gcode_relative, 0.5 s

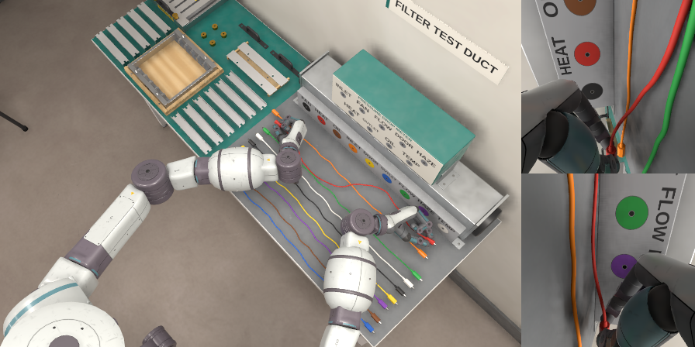R 1065 -313 36, 20 -86 -48, 98 18 8, 0, tips 20 43 153, 25 71 155, 9 55 79. L 1009 312 40, 1 88 -47, -100 -3 -7, 0, tips 20 -44 153, 24 -73 155, 8 -55 79. Base. Camera 546 -370 1479, 18 37 -91, 75 -65 -12

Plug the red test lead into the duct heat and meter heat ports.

T1 G91 G1 X-11.4 Y83.8 Z49.3 A-0.7 B1.0 C13.6 S0.0
T1 M100 (thumb) 0.2 0.7 0.4
T1 M100 (index) 0.0 -0.2 0.3
T2 G91 G1 X4.1 Y-28.1 Z19.4 A3.2 B5.0 C-17.5 S0.0
T2 M100 (thumb) 0.4 -1.5 0.0
T2 M100 (index) 0.9 1.5 -0.5
T2 M100 (middle) 0.0 -1.0 -0.8
